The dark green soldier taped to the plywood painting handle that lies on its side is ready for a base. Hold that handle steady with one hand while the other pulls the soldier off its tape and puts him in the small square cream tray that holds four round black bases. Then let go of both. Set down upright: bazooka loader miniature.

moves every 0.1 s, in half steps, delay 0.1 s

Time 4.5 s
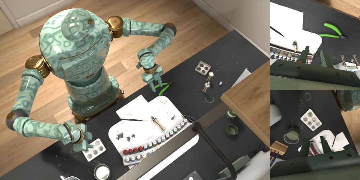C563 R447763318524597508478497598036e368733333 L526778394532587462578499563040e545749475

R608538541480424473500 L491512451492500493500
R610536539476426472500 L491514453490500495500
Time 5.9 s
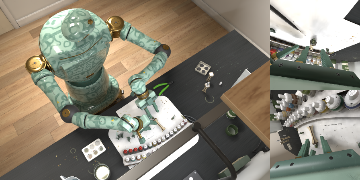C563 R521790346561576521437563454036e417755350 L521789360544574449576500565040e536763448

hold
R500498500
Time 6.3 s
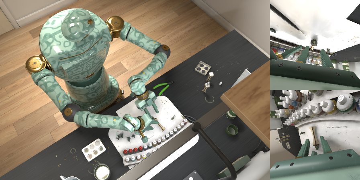C563 R523790347562576521440563450036e418755351 L521790360544573448576500564040e536763448

R508506505 L496510500
R516514507500500498491 L494522498500502500496
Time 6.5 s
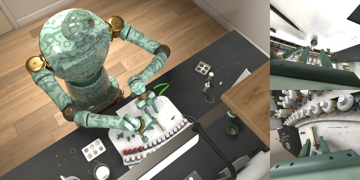C563 R523791347562576521440563450030e419755352 L521790360544573448576500564037e536763448

R519518509 L494528498498502500500
R520518507500500498494 L494528500498502500496
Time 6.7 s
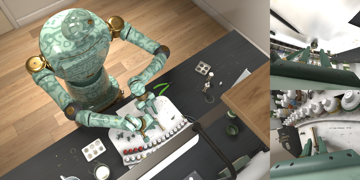C563 R525793348563575521441563450022e420755353 L520793359543573447577500564033e536764448

R516516507 L494524502
R514514507500500500497 L498520500500500500497
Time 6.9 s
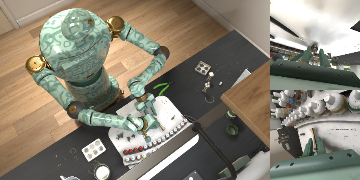C563 R528795348563575521441564450016e422756356 L520796359543573447577501563029e535767449

R508510503 L498514500
R506506502 L498508502
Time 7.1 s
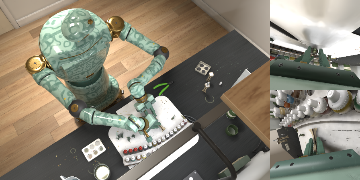C563 R529796349563575522441564450013e424756358 L519798359543573447577501564026e535768449

hold
R500498502
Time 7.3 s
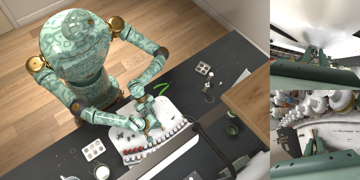C563 R529797349563575522441564450013e425757359 L519799359543573447577501563026e535768449

R498498500500500500487
hold
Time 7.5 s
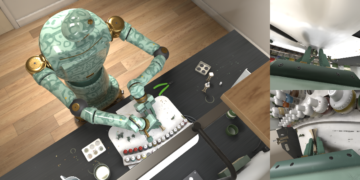C563 R529797349563575522441564450002e426757359 L519799359543573447577501563026e535768449

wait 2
R500498502
hold
R500496504
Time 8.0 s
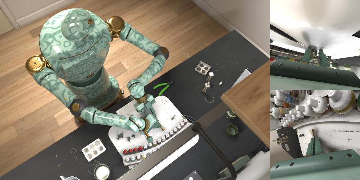C563 R529797349563575522441564450002e426756359 L519799359543573447577501563026e535768449

hold
hold
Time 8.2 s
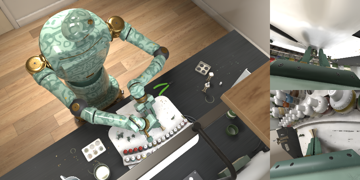C563 R530797349563575522441564450002e426756359 L519799359543573447577501563026e535768449

hold
L500498500500500500474
hold
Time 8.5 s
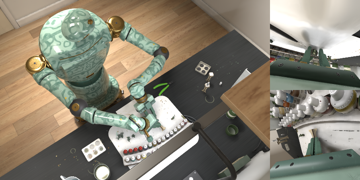C563 R529797349563575522441564450002e426756359 L519799359543573447577501563026e535768449

hold
hold
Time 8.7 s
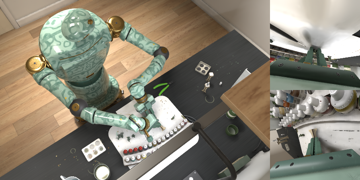C563 R530797349563575522441564450002e426756359 L519799359543573447577501563014e535768449

L498498504
hold
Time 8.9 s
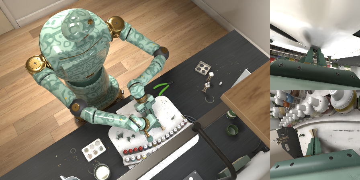C563 R530797349563575522441564450002e426756359 L519799359543573447577501563014e535768449

L496498506
L493498508
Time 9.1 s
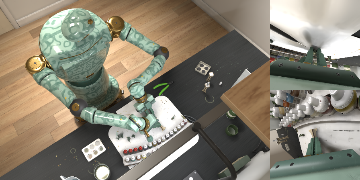C563 R529797349563575522441564450002e426756359 L519799359543573447577501563014e535768449

L493496510
L491492509
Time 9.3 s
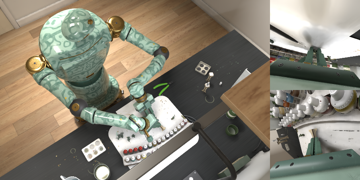C563 R529797349563575522441564450002e426756359 L518799360543573447577501563014e535769449

L491488507
L494488506
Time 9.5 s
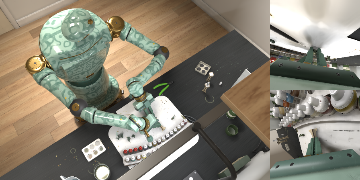C563 R530797349563575522441564450002e426756359 L518798361543573447577501563014e535768450

L496490506
hold
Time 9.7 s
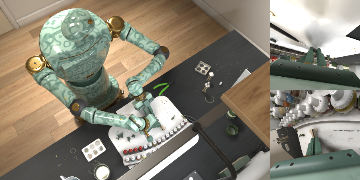C563 R529797349563575522441564450002e425756359 L517797362543573447577501563014e535768450

hold
hold
L517486517511510489500
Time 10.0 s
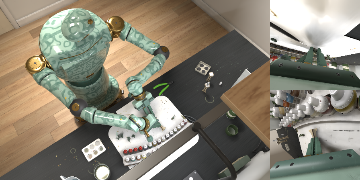C563 R529797349563575522441564450002e426756359 L517797362543573447577501563014e535768450

L538474537524520477500
L560466558536530468500
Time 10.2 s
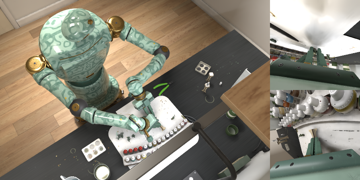C563 R529797349563575522441564450002e426756359 L518796363544573448579496561014e536767450

L575464571544536465500
L585466580548538465500
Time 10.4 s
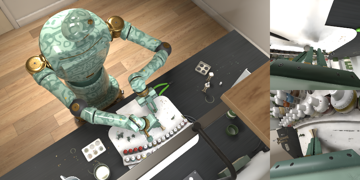C563 R530797349563575522441564450002e426756359 L525792369547574452584479551014e539762455

L587472582548536467500
L591480584550536469500
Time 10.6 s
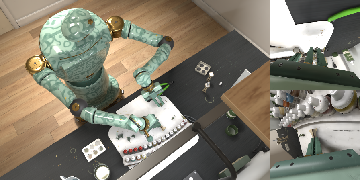C563 R530797349563575522441564450002e426756359 L534789377551575458586461533014e542758462

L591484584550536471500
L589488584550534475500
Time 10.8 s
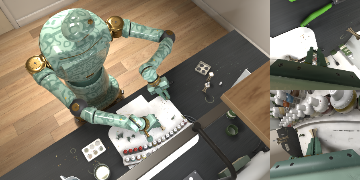C563 R529797349563575522441564450002e425756359 L544787386555576465583446513014e544755471

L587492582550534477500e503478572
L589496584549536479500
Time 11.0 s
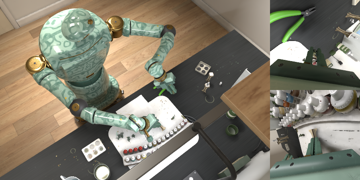C563 R530797349563575522441564450002e425756359 L553786395558577472578438491014e545753479

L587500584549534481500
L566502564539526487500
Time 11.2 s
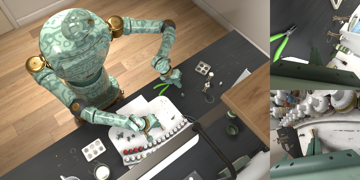C563 R529796349563575522441564450002e426756359 L563785404561577478570436469000e545751487

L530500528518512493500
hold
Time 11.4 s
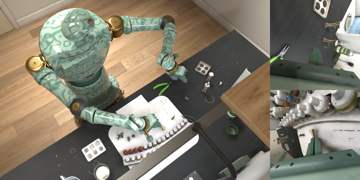C563 R530797350563575522441564450002e426756359 L571786412563576483563438453000e544750493

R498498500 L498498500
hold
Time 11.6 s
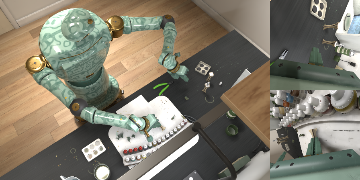C563 R529797349563575522441564450002e426756359 L572786413563576484561439450000e544750494

L500498500500500500514
L500500494493490508500
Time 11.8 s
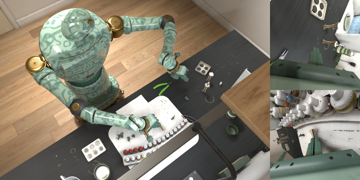C563 R529797349563575522441564450002e425756359 L572786413563576484561438451000e544750494

L499504484487478519528
L500506474480464531500
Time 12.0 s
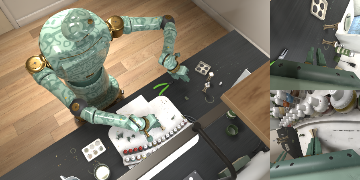C563 R529797349563575522441564450002e426756359 L572786412562577485564439454014e544750493

L502506466476450536510
L500508464477442541500
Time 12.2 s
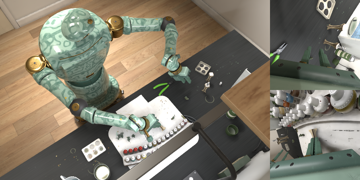C563 R529797349563575522441564450002e425756359 L572787409555582487576444467028e545750489

L499508462479440541500
L500506462483438539500
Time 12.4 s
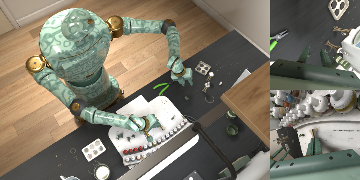C563 R529797349563575522441564450002e425756359 L573788405544589490589455489038e545750483

L500506462487438539500
L500508464492436538500
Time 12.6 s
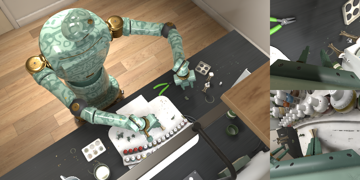C563 R529797349563575522441564450002e425756359 L573789401532594493594469513038e545749476

L500508464496436536500
L500508468500444530500
